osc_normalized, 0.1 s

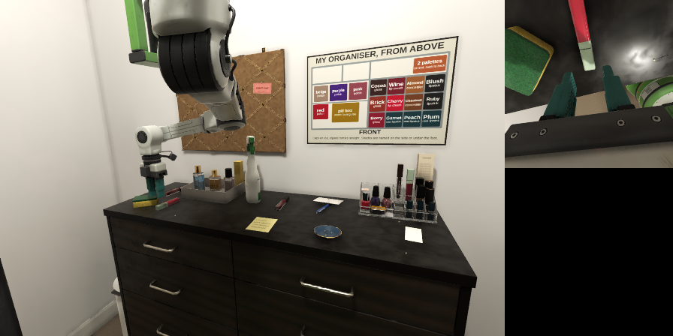R 600 446 68, 0 0 -100, -10 -100 0, 39. Base. Camera -86 -313 361, 88 43 -22, 43 -90 -5

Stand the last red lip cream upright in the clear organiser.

[-0.002, 0.001, -0.091, 0.009, -0.009, 0.006, 0.32, 0.000, 0.000, 0.000]
